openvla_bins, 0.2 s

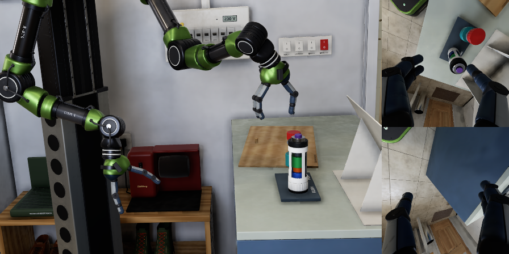R -169 218 1646, 60 78 17, 75 -62 23, 126, tips 0 -75 146, 12 74 147, -12 74 147. L 256 -47 1540, 6 97 25, 96 -13 24, 84, tips 0 51 146, 12 -50 147, -12 -50 147. Base. Camera 1500, -5 -97 -26

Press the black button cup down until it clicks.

128 128 128 128 128 128 255 128 128 128 128 128 128 128 128 128 108 123 136 128 128 128 171 128 128 128 128 128 128 128 128 128 128 128 128
